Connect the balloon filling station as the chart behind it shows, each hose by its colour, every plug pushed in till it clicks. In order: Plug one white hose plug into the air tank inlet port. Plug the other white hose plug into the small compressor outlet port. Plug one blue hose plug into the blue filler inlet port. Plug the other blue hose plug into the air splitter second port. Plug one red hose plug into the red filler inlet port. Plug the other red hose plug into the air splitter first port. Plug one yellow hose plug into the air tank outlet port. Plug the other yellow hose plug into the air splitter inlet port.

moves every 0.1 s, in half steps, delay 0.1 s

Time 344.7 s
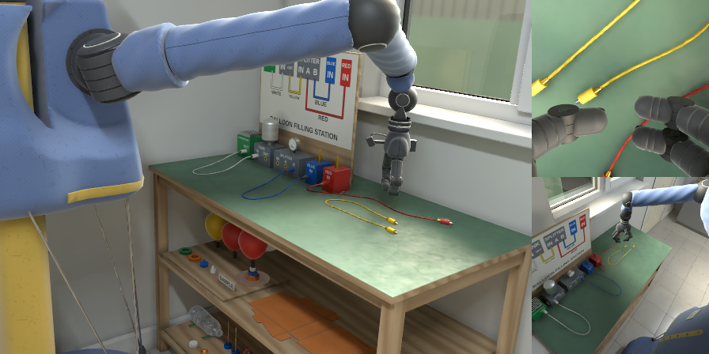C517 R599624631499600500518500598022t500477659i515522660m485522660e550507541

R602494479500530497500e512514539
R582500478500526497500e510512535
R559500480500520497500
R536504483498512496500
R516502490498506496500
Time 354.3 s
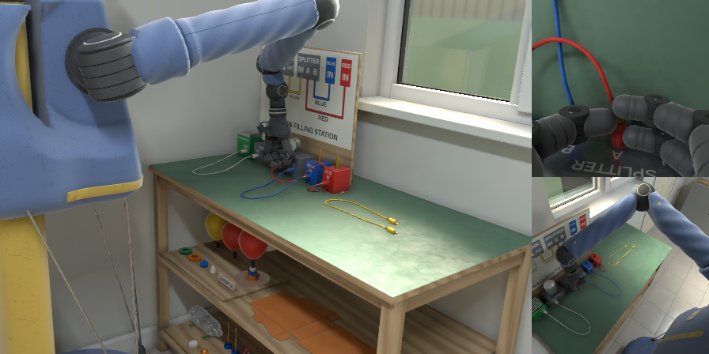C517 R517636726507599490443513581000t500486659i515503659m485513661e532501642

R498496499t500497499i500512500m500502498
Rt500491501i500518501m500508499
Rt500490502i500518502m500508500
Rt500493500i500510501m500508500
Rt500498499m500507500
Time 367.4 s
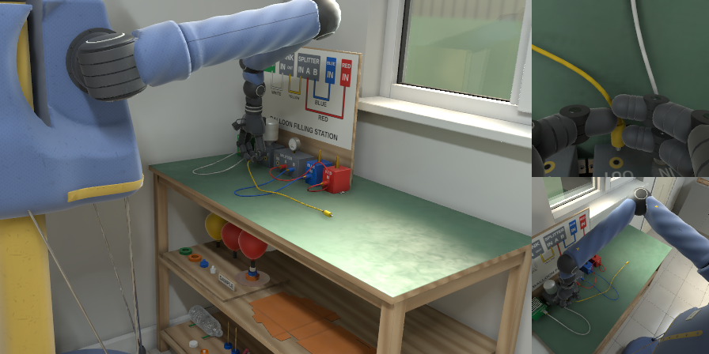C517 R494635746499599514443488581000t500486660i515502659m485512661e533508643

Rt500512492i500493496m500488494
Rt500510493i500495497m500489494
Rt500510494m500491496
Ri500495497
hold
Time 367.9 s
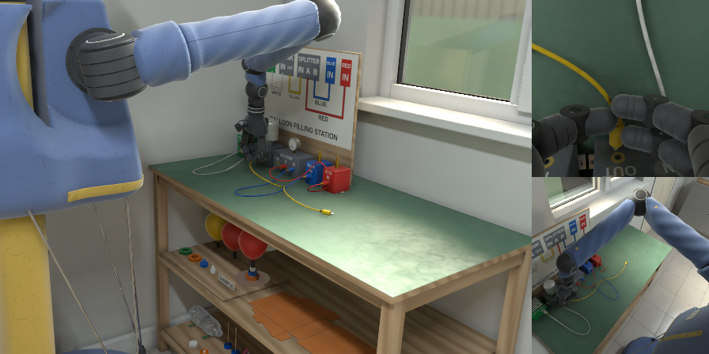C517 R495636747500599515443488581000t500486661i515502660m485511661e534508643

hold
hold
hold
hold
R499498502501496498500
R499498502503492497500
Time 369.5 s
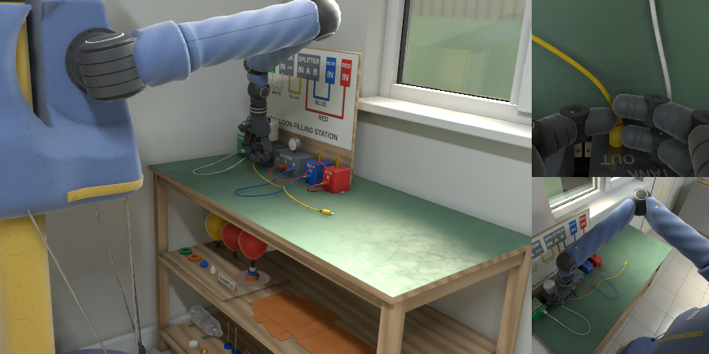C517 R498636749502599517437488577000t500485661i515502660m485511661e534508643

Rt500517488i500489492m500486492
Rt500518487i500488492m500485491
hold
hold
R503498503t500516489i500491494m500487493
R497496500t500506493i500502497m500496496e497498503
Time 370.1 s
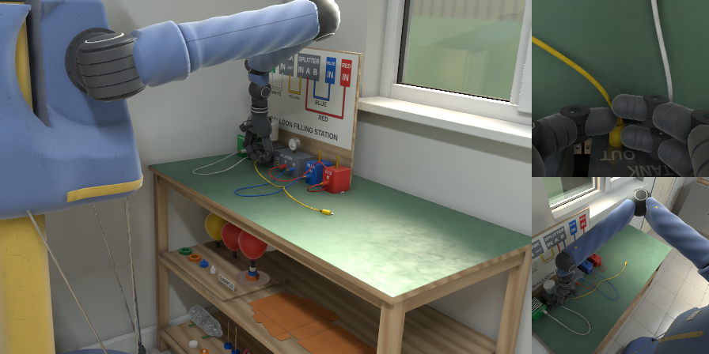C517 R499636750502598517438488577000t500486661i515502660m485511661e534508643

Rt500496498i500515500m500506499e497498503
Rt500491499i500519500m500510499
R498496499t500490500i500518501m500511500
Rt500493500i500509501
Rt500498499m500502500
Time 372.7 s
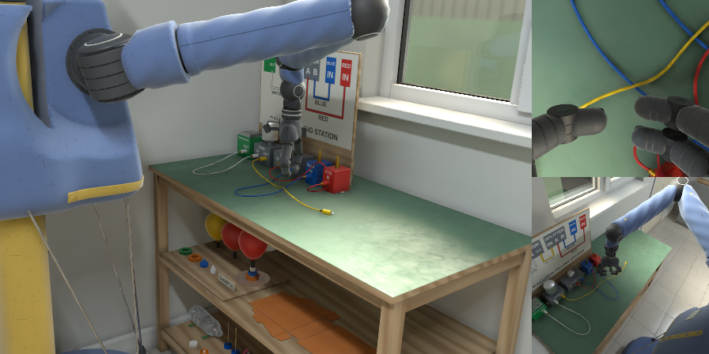C517 R528627667500600501535499594023t500477659i515522660m485522660e553504569

R561500392498540499500e493512379
R561504394498540499500e489516380
R552508408498536499500e488522400
R541514424498530499500e488520422
R527514450498520499500e492518448
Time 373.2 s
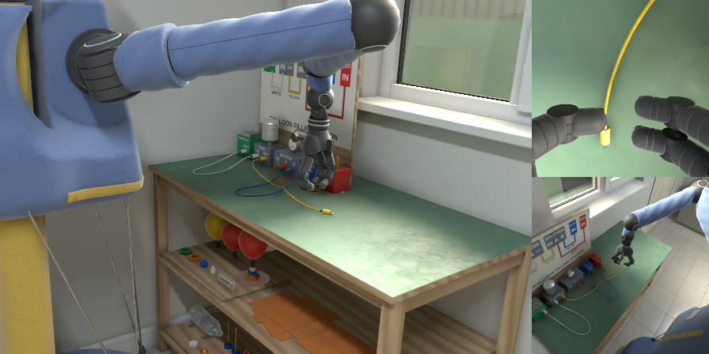C517 R543629642500600501563500578023t500477659i515522660m485522660e550508540

R515510470498512499500
R505504488
R500500497
hold
hold
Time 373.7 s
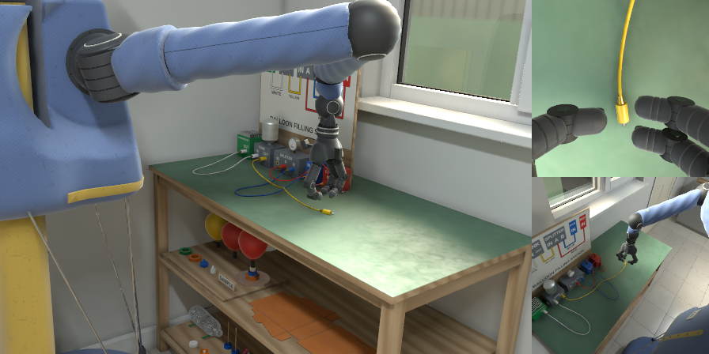C517 R546631636500600500569500572023t500477659i515522660m485522660e549510536

R499504502500494500500
R499512502500488500500
R497524503500482500500
R497530503500478500500
R499532502500482500500
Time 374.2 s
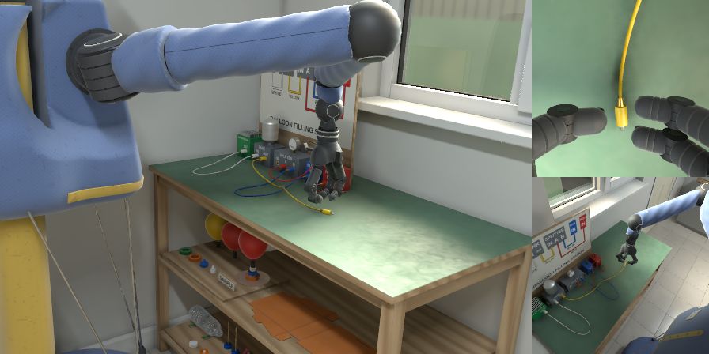C517 R546637637500600500559500581023t500477659i515522660m485522660e550513537

R499528502500488500500t500504500i500496500m500496500
R497522500t500505500i500495500
R497514500i500495500m500496500e502506501
R497504500t500504500i500495500m500496500
Rt500503500i500495500m500496500
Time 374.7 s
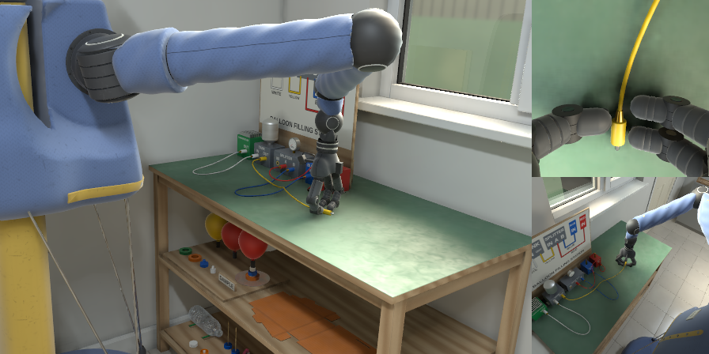C517 R546643637499600500555501584014t500481659i515517660m485518660e551515539

Rt500503500i500495500m500496500
Rt500504500i500495500m500496500
Rt500504500i500495500m500496500
Rt500499500i500495500m500501500
Ri500495500
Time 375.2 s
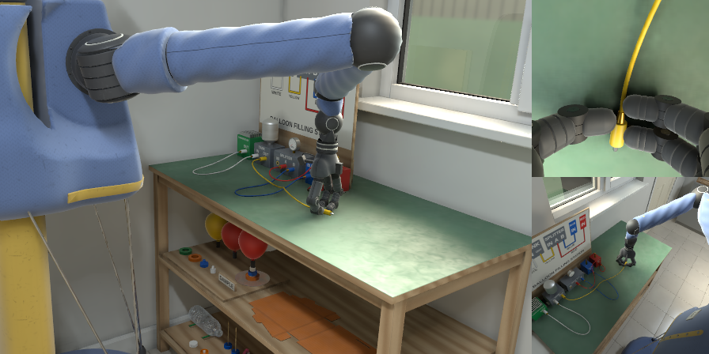C517 R546642637500600500555500584005t500485659i515510661m485514660e551515539

Ri500494499
Ri500494499
Rt500503499i500499499m500498500
Rt500505498i500499498m500496499
R497498500m500497499
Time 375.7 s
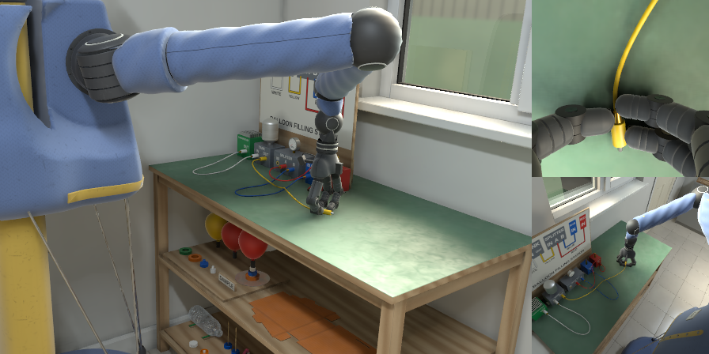C517 R546642637500600500555500584004t500484659i515505660m485515660e551515539

Ri500499499
Rt500504498i500498499m500496498
R499494502
R497488503t500505497i500497498m500495498
R494476508
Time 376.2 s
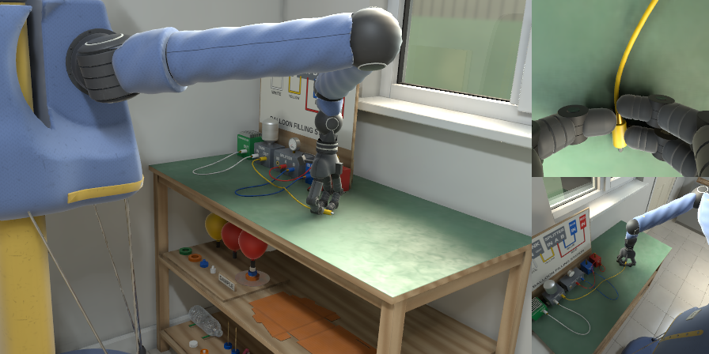C517 R546642637500600500555500584003t500485659i515506660m485514660e551515539

R489466517t500506497i500496498
R483458533500494500500m500494498
R477456546498486499500t500507496i500496498m500494497
R472460558497468500500i500495498m500493497e506468561
R468468565496450499500t500508496e506468579
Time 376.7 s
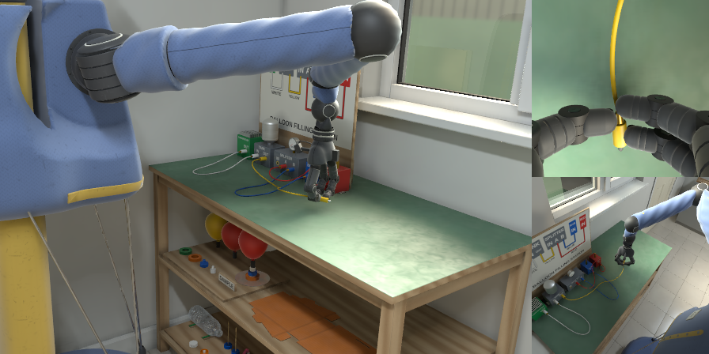C517 R542633645500600500548500588002t500485659i515505659m485514660e552508548

R465478572496436499500i500495497e506472589
R462484575496424499500t500509495i500495497m500492496e503476595
R464486577497418497500t500510495i500494497m500491496e499476594
R462488578497418497500t500510494e496478594
R458490580498428496500i500493496m500490496e492482596
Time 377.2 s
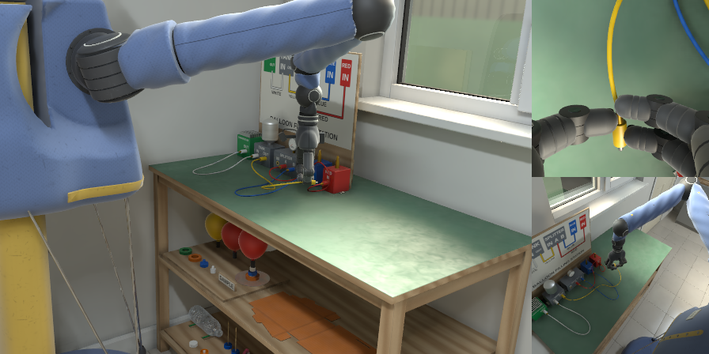C517 R532628667504600496475504597001t500486659i515504660m485514660e552500574

R454494582498440496500t500511493m500489495
R447498586498460496500i500493496
R442502593498478496500t500512492i500492495e482502614
R438504597500490494500t500513492m500488494e475502618
R436506600t500511493i500493496m500490495e471506617
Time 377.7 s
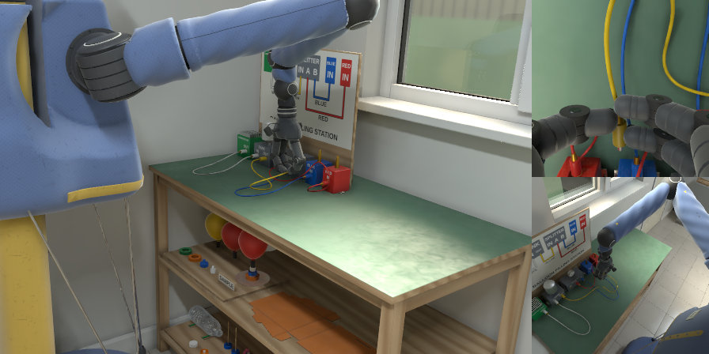C517 R520628689509600496445508583000t500486659i515504659m485514661e547498605

R436506600501500496500t500508496i500496498m500492497
R434506599500500494500t500508495
R437508596t500509495i500495497m500491496e447498618
R444510594500500497500m500492496e437476611
R464510582501500496500t500510494i500494497m500491496e446492591
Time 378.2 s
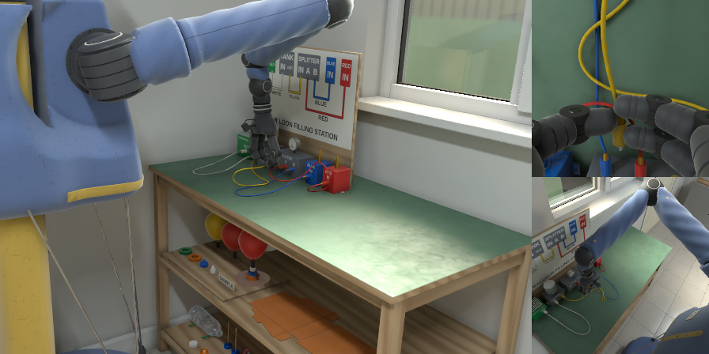C517 R504631716512599495445511582000t500486660i515504659m485514661e533496638

R487514568t500512493i500493496m500489495e465512562
R511518549t500513492i500492495m500488494
R525516535t500515490i500491494m500487493
R526514522t500516489i500489493m500485492
R518508513t500516490i500490494
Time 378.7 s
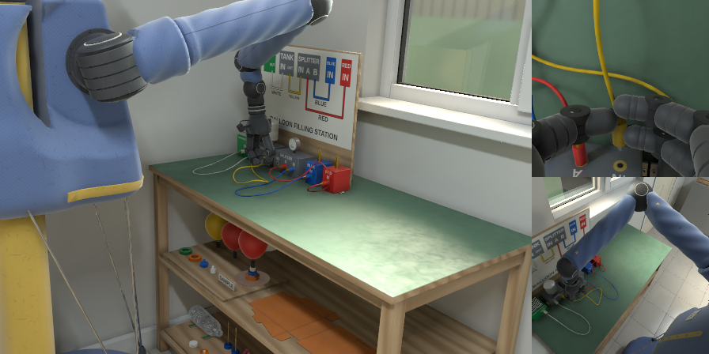C517 R505636731513599495445512583000t500486660i515503659m485514661e528500648

R508502506t500514491i500491495m500487493
Rt500511493i500494497m500490495
Rt500509495i500496498m500491496
hold
R497498500
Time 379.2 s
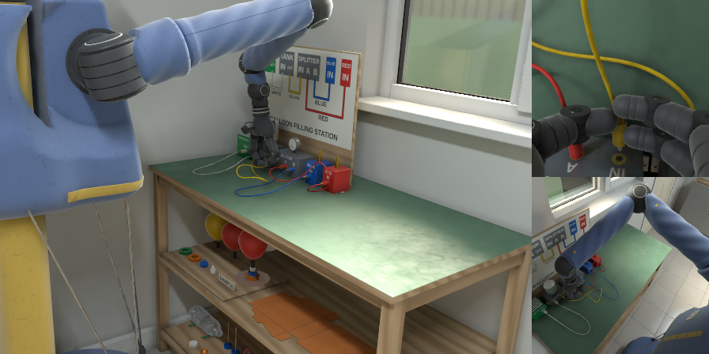C517 R506636732514599495445512583000t500486660i515503659m485514661e528500648

R497498500498500499500
hold
R502496504497502503500
R508494506494504508500
R509494508
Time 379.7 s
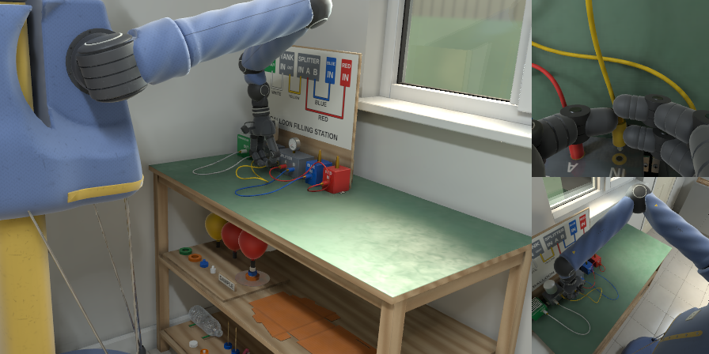C517 R507636733511599492446512583000t500486660i515503660m485514661e528501649

R506496508
R506498508500500500500
R509498508
R511498509t500510493i500494497
R512498510t500512492i500493496m500489494
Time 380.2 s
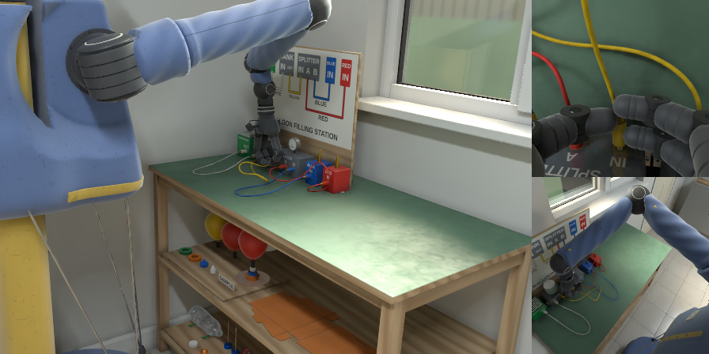C517 R509636734510599492446513583000t500486660i515503660m485514661e527502649

R514498512t500513491i500492495m500488493
R515498513t500515490i500491494m500487493
Rt500516489i500490494m500486492
R509498508t500518488i500489493m500485491
hold
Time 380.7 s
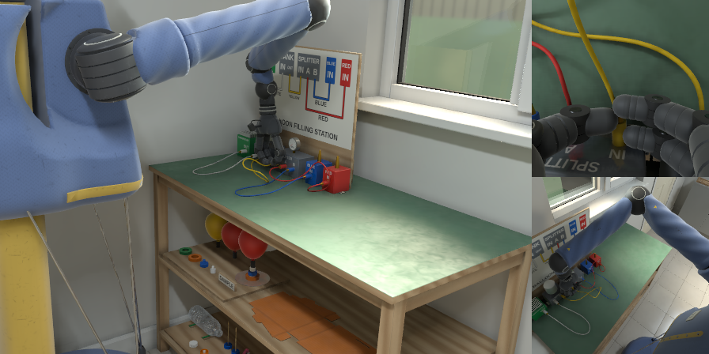C517 R510636735511599492445512582000t500486660i515503659m485514661e527502650

hold
hold
hold
hold
hold
R503498503t500516489i500490494m500486492
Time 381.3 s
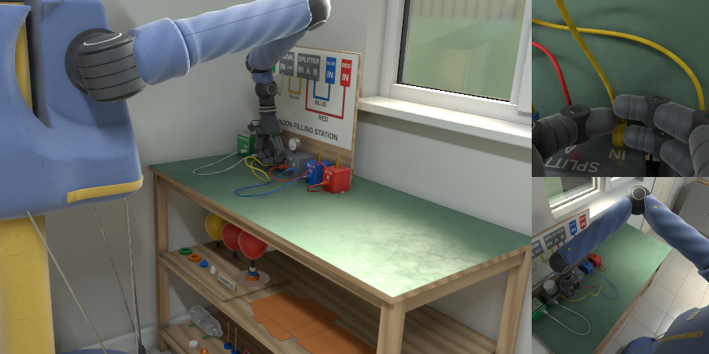C517 R510636735511599493445512583000t500486660i515503659m485514661e527502650

R498498499t500508493i500500497m500493495
R497498500t500497497i500512500m500503498
R497496500t500491499i500518501m500508499e495496506
R497496500t500490500i500518502m500508500e495496506
Ri500510501m500508500e499504504
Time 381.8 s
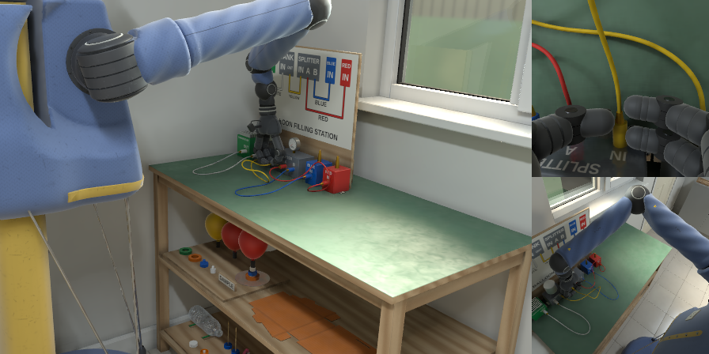C517 R510636735511599492445512583020t500478659i515521660m485520660e527501650

Rt500497500m500506500
hold
Rt500501500i500499500
R499496502
R497492500
R496488499m500500501
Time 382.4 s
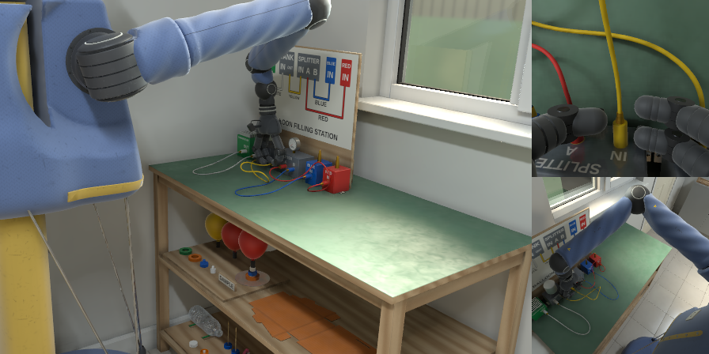C517 R510635735511599492446513583023t500477659i515521660m485524660e527501649

R490476497
R483466489m500498500
R479458472
R478456455m500498500
R490456434500500503500e524468441
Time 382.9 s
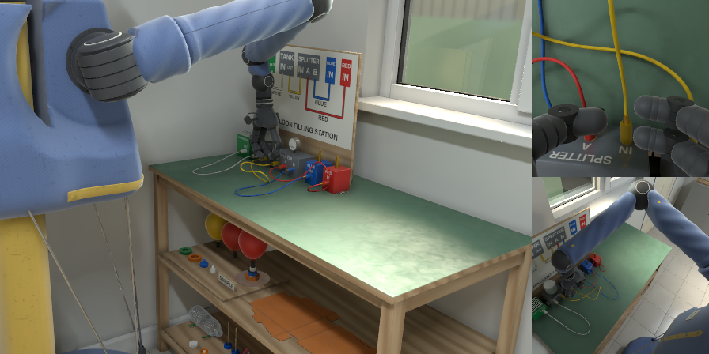C517 R506627729511599492446512583022t500477659i515521660m485523660e529495644

R506460416m500499500e533470421
R522466400502500504500e543478400
R531470390502500504500e546480384
R534472387502500504500e541482378
R535470385500500506500e535484375
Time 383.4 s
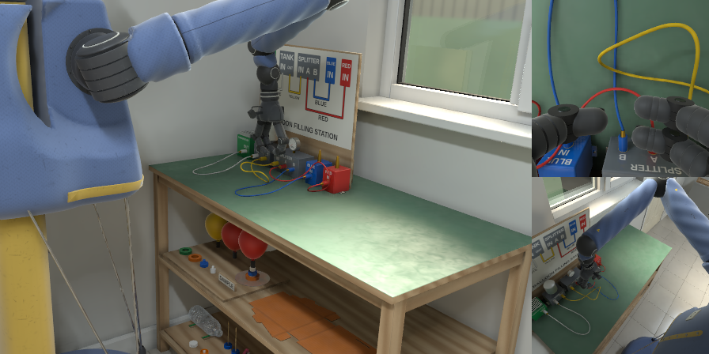C517 R513617698508600496445508583022t500477659i515521660m485522660e540487615

R536470386e530486373
R536472386500500503500e524488370
R535472385502500504500e517492362
R535470385e512494360
R536470384499502504500e503498361
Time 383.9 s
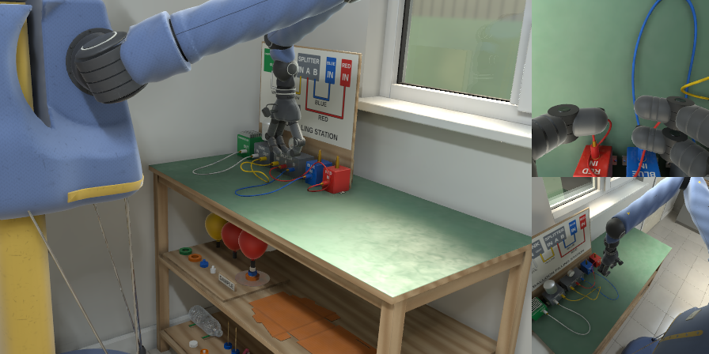C517 R522610670505600498445504583022t500477659i515521660m485522660e545483577

R535470385499500504500e497500358
R535470385500500503500e490504355
R534472389500500503500e483510359
R533474397499500504500e480514370
R528476411500500503500e477514391
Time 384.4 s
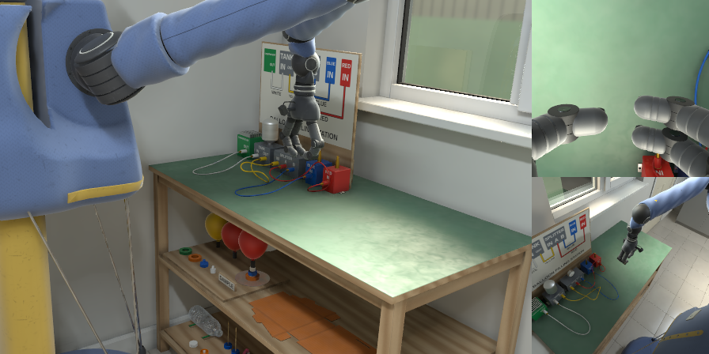C517 R532603639501600500445501583022t500477659i515521660m485522660e542484538

R519480435e481512421
R511488457e486510451
R504494483e495506478
Re500502494
R499496502499500502500
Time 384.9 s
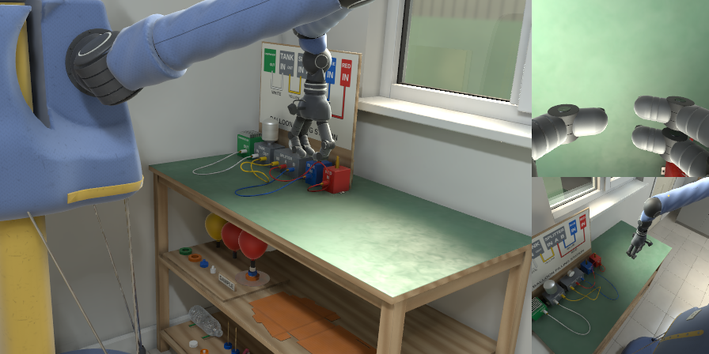C517 R535601629500600500445500583022t500477659i515521660m485522660e539485526

hold
hold
hold
hold
hold
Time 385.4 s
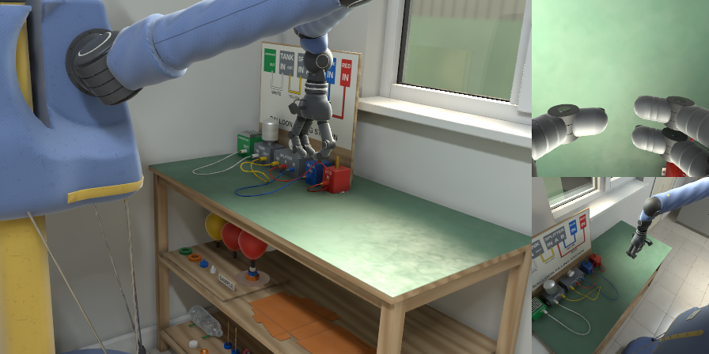C517 R535601629500600500445500583022t500477659i515521660m485522660e538485526

hold
hold
hold
hold
hold
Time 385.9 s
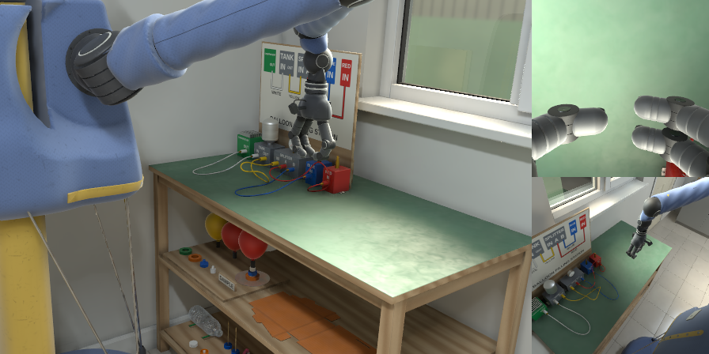C517 R535601629500600500445500583022t500477659i515521660m485522660e538485526

done
